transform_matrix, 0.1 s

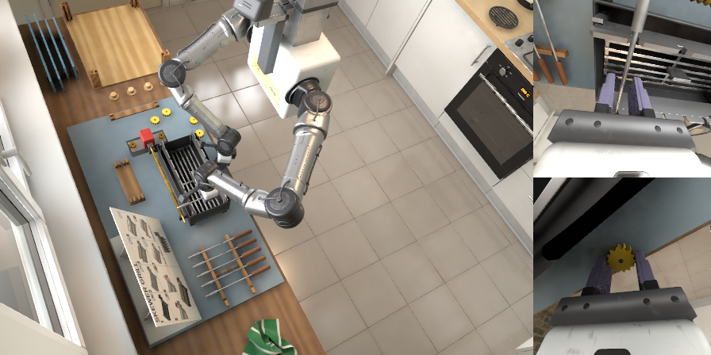R 279 70 861, 13 -5 -99, -41 -91 0, 39. L 426 241 980, 0 0 -100, 0 -100 0, 24. Base. Camera 757 857 2454, -34 -35 -87, -87 46 16
right matrix: 0.903 -0.410 0.127 0.279 -0.407 -0.912 -0.054 0.070 0.138 -0.003 -0.990 0.861; gripper: 0.039
left matrix: 1.000 0.000 -0.004 0.426 0.000 -1.000 -0.001 0.241 -0.004 0.001 -1.000 0.980; gripper: 0.024
base: 0.000 0.000 0.000

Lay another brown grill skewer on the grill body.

right matrix: 0.913 -0.386 0.129 0.280 -0.383 -0.922 -0.050 0.069 0.138 -0.003 -0.990 0.898; gripper: 0.000
left matrix: 1.000 0.000 -0.004 0.427 0.000 -1.000 -0.001 0.247 -0.004 0.001 -1.000 1.009; gripper: 0.027
